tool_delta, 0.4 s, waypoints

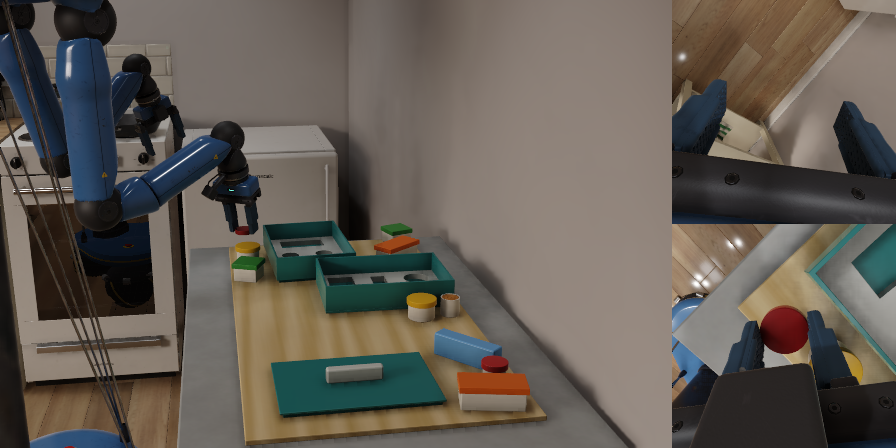R -217 555 1864, 10 97 23, 92 0 -38, 41. L -474 438 2292, 23 93 28, 70 -36 62, 94. Base. Camera 627, 0 28 96, 100 1 0

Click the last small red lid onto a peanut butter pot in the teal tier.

R517524425494508503490 L500500500 B500500500
